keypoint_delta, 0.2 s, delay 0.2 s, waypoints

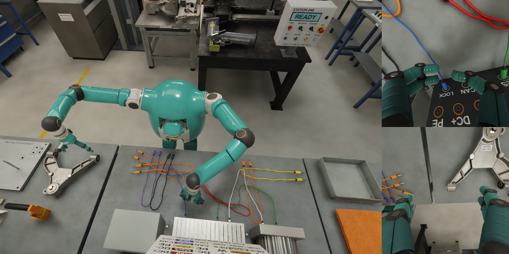R -628 889 508, 0 100 1, -100 0 8, 126, tips 0 -75 146, 12 74 147, -12 74 147. L 1 1053 282, -4 100 -9, 91 0 -41, 20, tips 0 19 129, 12 -18 130, -12 -18 130. Base. Camera 1972, 0 80 60, 100 0 0

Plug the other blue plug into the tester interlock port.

R500500500500499499500499499t500500500i500500500m500500500 L534500532468500490516500542t500500500i500500500m500500500 B499500500
